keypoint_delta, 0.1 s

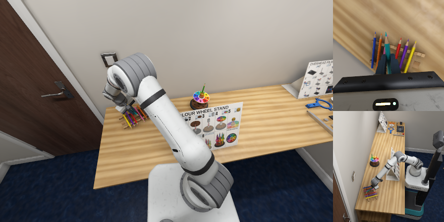R -226 658 515, 29 95 14, -60 30 -74, 10. Base. Camera 784, 0 78 62, 100 0 0

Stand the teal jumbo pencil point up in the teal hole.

R537482514519486510536485524 B500500500
